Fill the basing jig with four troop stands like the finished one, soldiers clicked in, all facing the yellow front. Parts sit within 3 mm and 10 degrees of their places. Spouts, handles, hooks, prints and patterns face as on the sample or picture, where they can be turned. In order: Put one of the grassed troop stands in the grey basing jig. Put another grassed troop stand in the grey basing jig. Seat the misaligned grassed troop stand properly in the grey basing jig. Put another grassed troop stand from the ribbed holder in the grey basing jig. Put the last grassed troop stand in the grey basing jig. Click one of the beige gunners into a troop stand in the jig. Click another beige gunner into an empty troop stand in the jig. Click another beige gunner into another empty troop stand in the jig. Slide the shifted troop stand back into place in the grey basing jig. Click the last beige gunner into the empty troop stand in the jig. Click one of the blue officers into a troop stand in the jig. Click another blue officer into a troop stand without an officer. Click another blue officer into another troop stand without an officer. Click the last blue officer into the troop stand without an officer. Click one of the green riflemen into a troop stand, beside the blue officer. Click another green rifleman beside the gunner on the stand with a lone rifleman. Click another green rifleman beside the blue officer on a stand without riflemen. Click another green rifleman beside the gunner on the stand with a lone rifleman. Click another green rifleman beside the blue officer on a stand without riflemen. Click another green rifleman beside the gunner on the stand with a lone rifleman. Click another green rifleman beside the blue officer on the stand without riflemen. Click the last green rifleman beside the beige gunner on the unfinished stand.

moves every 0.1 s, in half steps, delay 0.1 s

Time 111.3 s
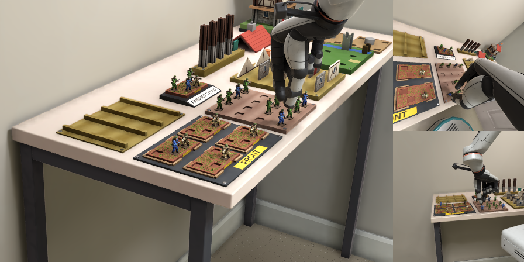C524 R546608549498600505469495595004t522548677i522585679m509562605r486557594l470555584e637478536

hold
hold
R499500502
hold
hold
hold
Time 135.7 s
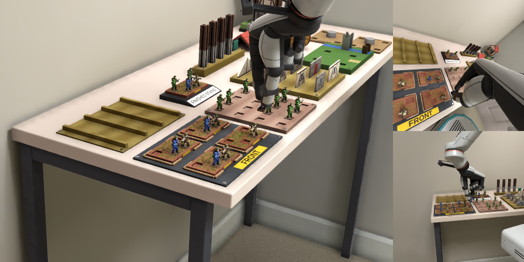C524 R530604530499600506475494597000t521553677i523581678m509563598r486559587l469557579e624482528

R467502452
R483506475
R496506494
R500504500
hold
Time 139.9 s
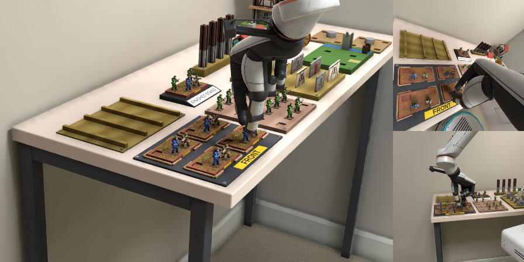C524 R527612525500600500469499595000t521552677i522582678m509562605r486557594l469555584e618485526

R501500503t500506500i501494500
R501500503t500505500i501494500
Rt500503500
R504504502t500504498i500496498m500500498r500500499l501501499
R504510502m500500496r500501496l501501497
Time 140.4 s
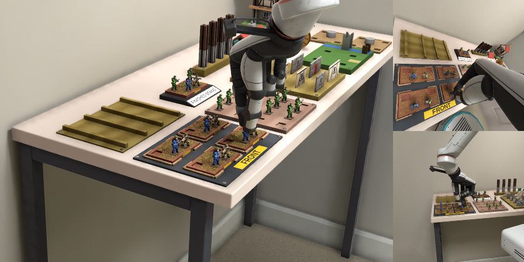C524 R526612525500600500469500595000t521555677i523577679m509562605r486557594l469555584e618486526

R504512502m500499495r500500496l501501496
Rm500500495r500500496
Rm500500496r500501496l500501497
hold
hold
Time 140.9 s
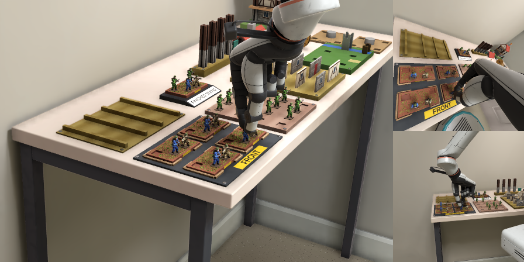C524 R527613525500600500469500595000t521554677i523577678m509562598r486558587l469557579e618486525

R504502502t500502499i500498499
R503496503t500501500i500499500m500500501r500499501l500499501
R502482505t500499500i500501500
R499468513t500498500i500502500
R492466536497498501500t500497500i499503500r500500501
R484478563t500495500i499507500m500500503r500500503l501500502
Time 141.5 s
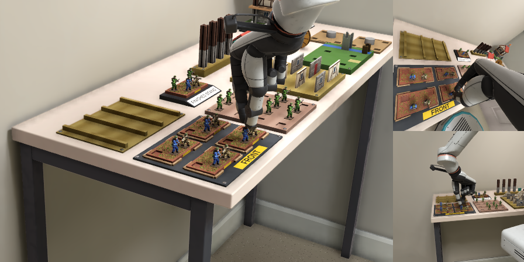C524 R526609527500600500468500595000t521553677i523578678m509562599r486557588l469556579e621484528

R477488588498496499500
R473496602498494499500m500500503r500500503l501500502
R472498608498494499500m500500503r500500503l500500503
R473498607497496501500m499500503
R476502590499496502500
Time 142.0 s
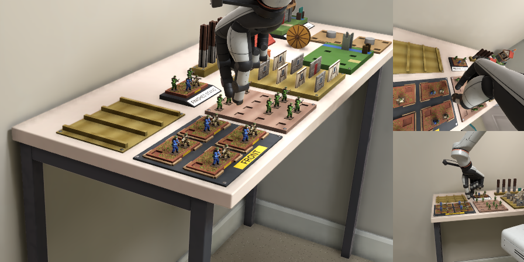C524 R518607556502600496464504593003t521549677i522585678m509562604r486557593l469556583e619484537

R482506573r500500501l501499501
R490506542
R496502518501500503500
hold
R502500501502500501500
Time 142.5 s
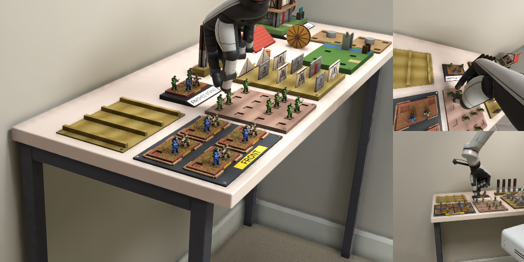C524 R515608567501600496462504593004t521549677i522585678m508562605r486557594l470555585e617484541

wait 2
R503498499
hold
R503498499
R503498499
hold
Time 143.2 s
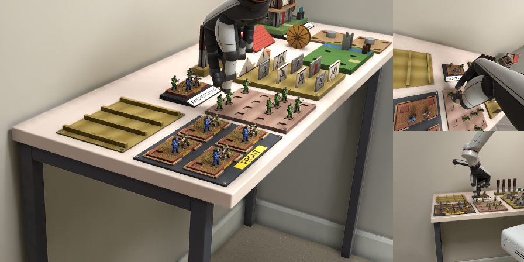C524 R515608566501600497462503593004t521549677i522585678m508562605r486557594l470555585e617485541

hold
R502504501
R502512501
R503522499
R503528499
R502524501
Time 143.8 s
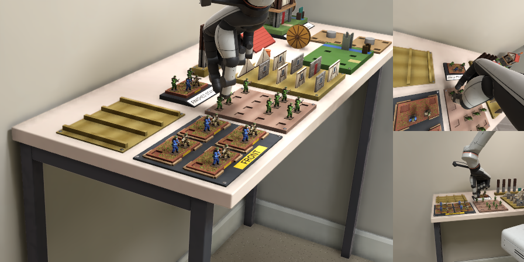C524 R516614566501600497462503593004t521548677i522585678m508562605r486557594l470555585e615486540

R502516501t500503500i500498500
R504510502t500505500i500495500
Rt500505500
R502500501t500505500i500495500
Rt500502499i500498499
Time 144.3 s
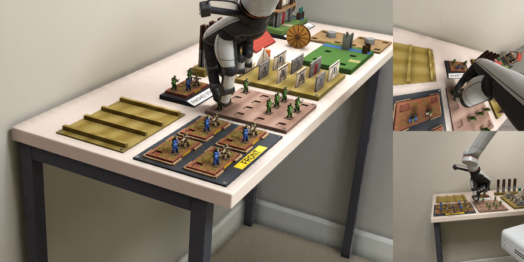C524 R516616566501600497462503593000t521553677i522581679m508562605r486557594l470555585e613487540

Rt501504498i501496498m500500497r500501497l500501498
Rm501500496r500500496l500500497
Rt501505499i501496499m501500495r500500496l501500496
Rm500500495r499500496l501501496
hold
